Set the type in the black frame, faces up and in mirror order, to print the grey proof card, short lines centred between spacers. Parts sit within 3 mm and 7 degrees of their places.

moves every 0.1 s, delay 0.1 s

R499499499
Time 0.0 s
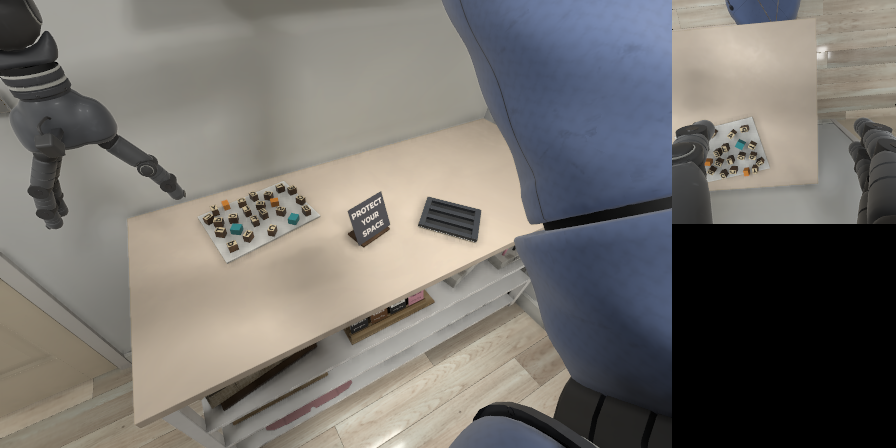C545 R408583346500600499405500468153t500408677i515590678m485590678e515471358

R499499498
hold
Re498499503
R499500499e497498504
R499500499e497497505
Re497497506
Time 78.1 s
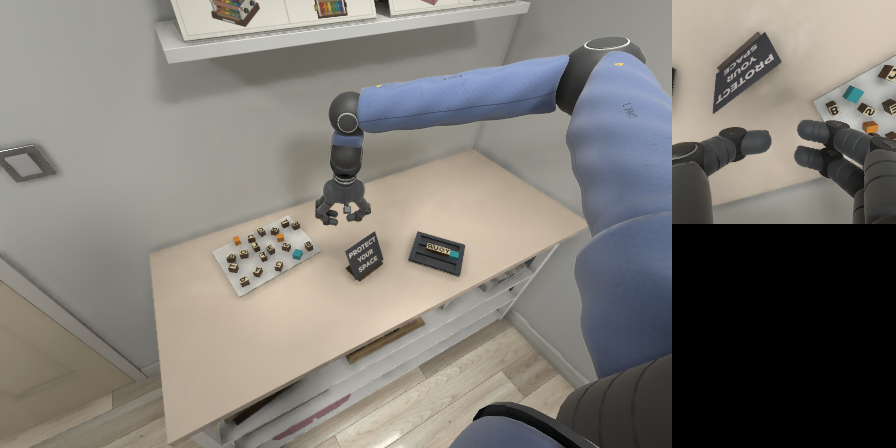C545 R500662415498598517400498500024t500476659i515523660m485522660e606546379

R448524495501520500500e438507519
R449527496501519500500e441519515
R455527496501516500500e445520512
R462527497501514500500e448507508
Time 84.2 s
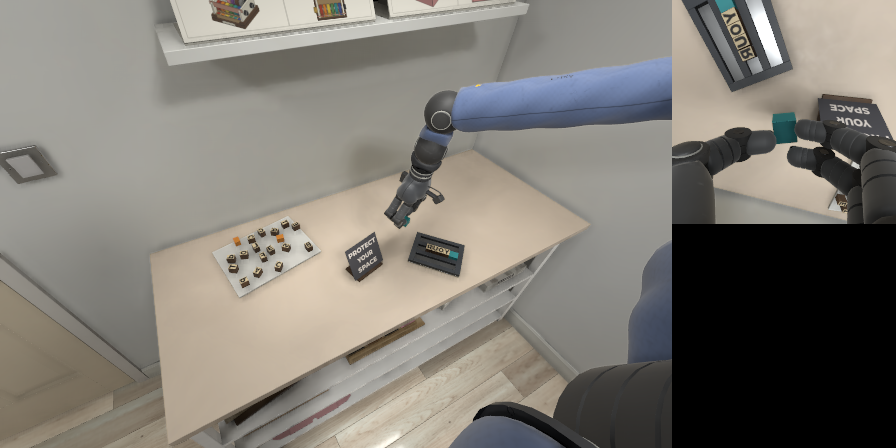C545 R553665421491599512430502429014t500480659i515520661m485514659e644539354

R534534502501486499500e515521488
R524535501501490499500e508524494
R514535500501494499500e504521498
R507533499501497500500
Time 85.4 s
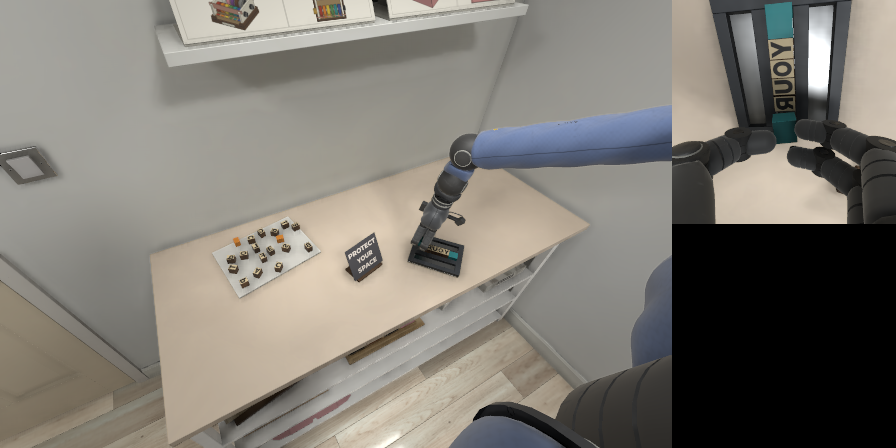C545 R570691422489599510449503414014t500480659i515520661m485514659e650552350

R501506498
R501505497
R500502497e501508500
R499500498e501510499
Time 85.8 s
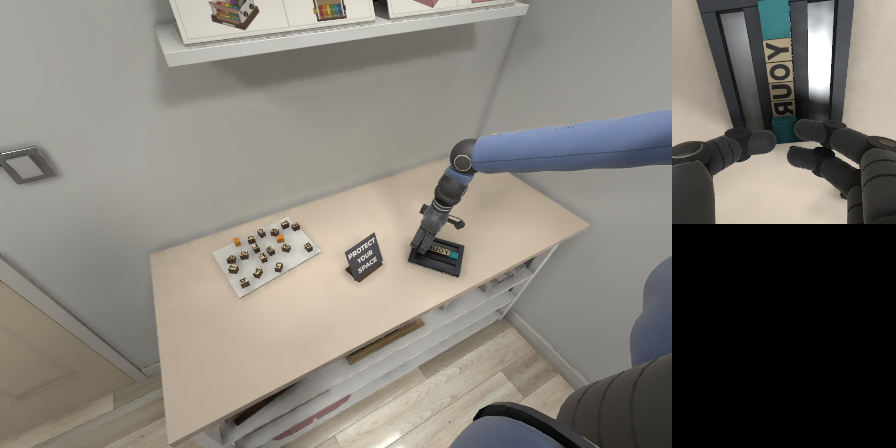C545 R571694422489599509447502415014t500480659i515520661m485514659e650553350

R500500498e501509499
R500499499499500501500e500505500
R500501499497500501500
R500501500497500501500
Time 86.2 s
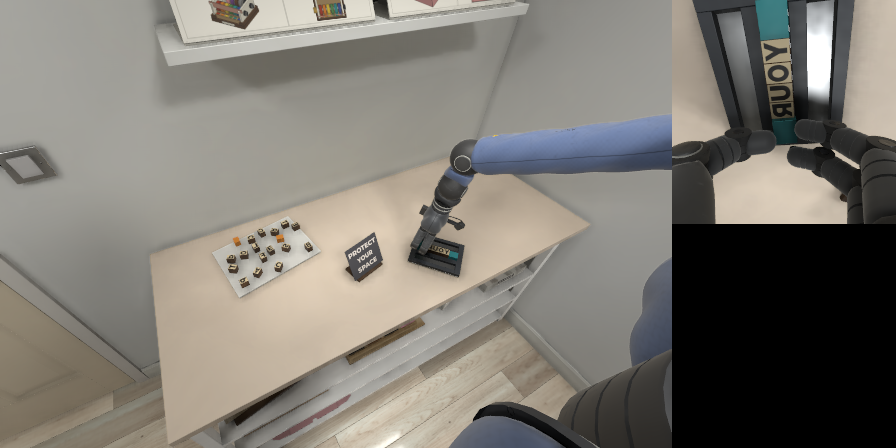C545 R571695422488599508447501415014t500480659i515520661m485514659e650556349

R500503500497500501500
R499503499498500501500
R500502499
R500500499
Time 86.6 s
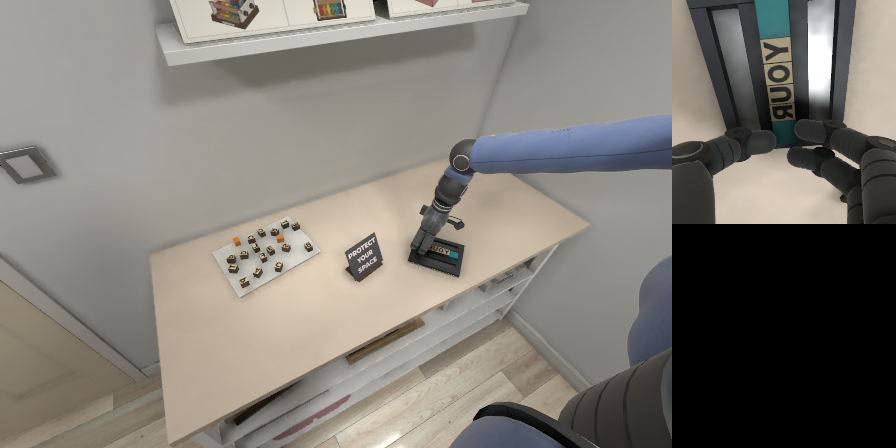C545 R571696422487599504447496415014t500480659i515520661m485514659e649556351

hold
hold
Rt500502499i500495498
Rt500501500i500498499
Rt500499500i500501500m500501500
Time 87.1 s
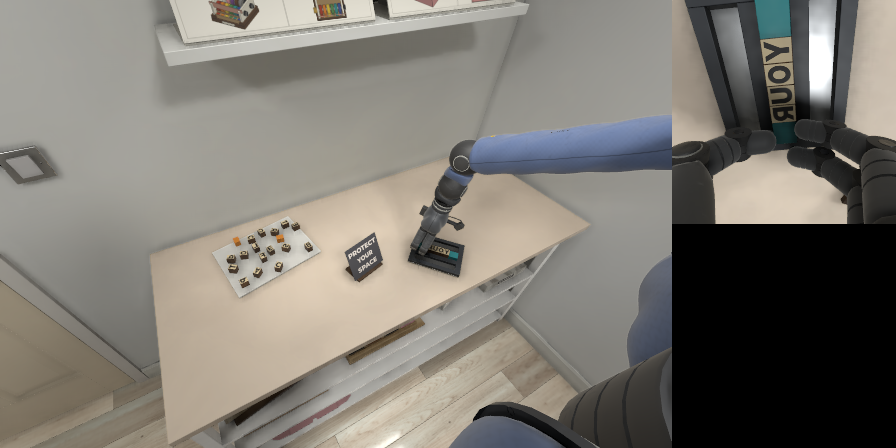C545 R571697422486599504447496415015t500480659i515520661m485514659e649556351

Rt500498500i500503500m500503500
Rt500496500i500504500m500504500
Rt500496500i500503500m500506501
Ri500501500m500505501
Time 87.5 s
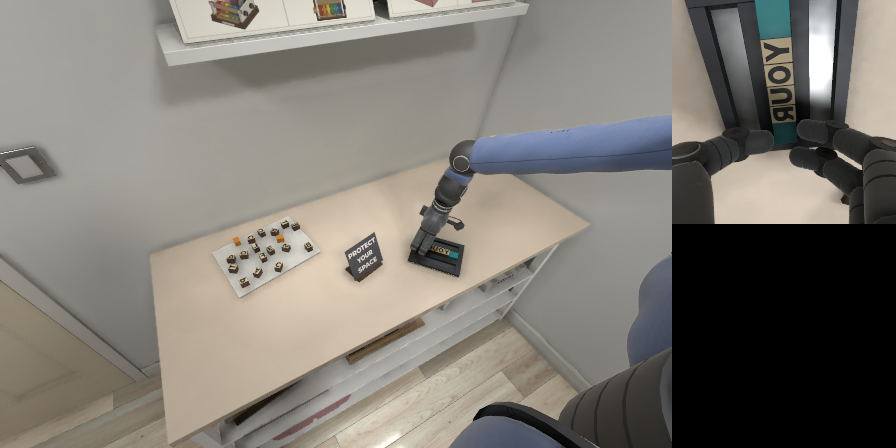C545 R571697422486599504447496415020t500477659i515523661m485517659e649556351

Rt500499499
R499498499i500499499m500502500
R499496499
R499493499m500501500
R499489499
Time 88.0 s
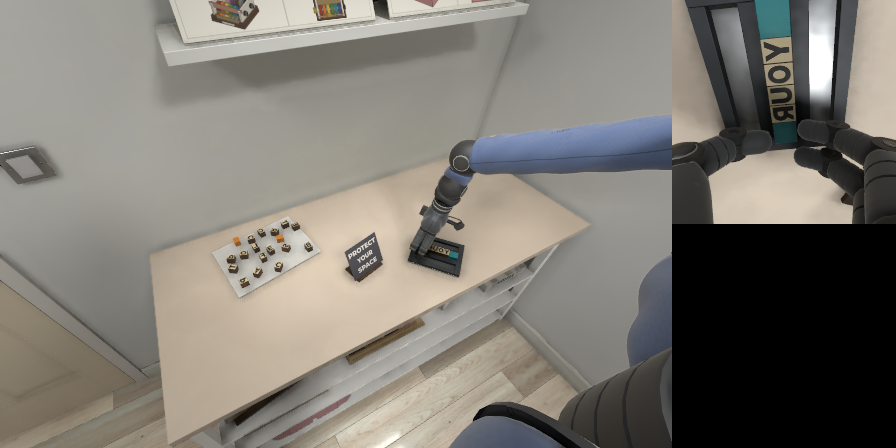C545 R571697422486599504447496415024t500476658i515523660m485522660e649556351

R499483499
R494466499499501500500
R487449499499503500500
R476444500500505500500e498482502
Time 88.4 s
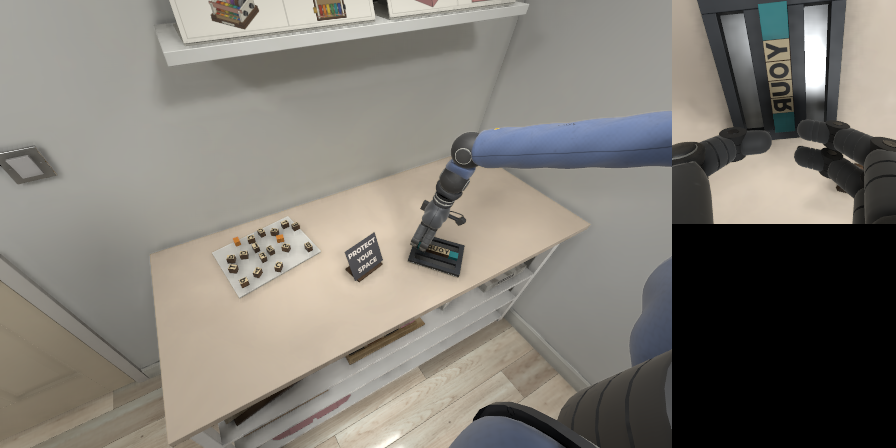C545 R570689422486599504447496415024t500476658i515523660m485522660e650554349

R467449502500506500500e491483509
R456459503500508500500e482486517
R449469503500510500500e475489523
R447479503500510500500e470492526
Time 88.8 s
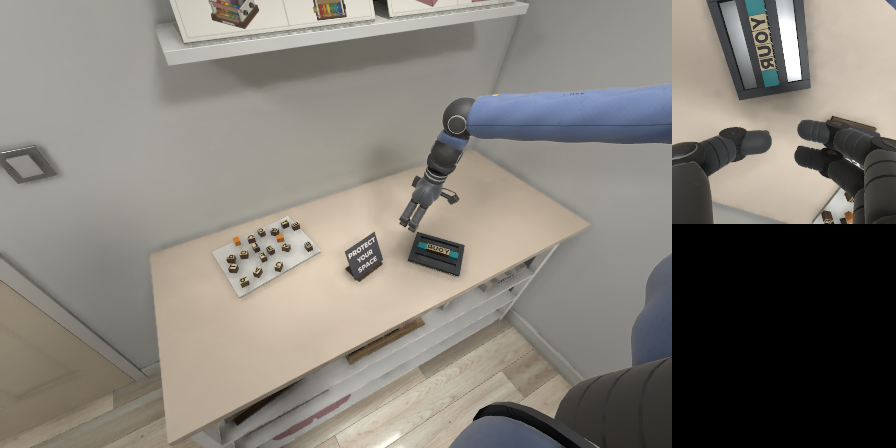C545 R557668423486599506439496421024t500476658i515523660m485522660e647546352

R446484503501510501500e468494526
R447488502501510501500e467497525
R447488502501510501500e465498525
R448492503500510500500e461499526
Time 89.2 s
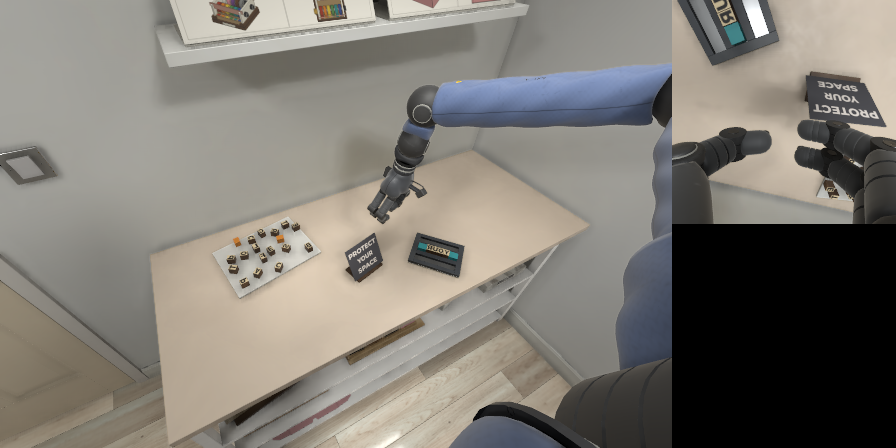C545 R535662425487599509428496431024t500476658i515523660m485522660e634544363

R447496503501510500500e460500525
R447503503501510501500e458504524
R447507502501510501500
R448513503501510501500
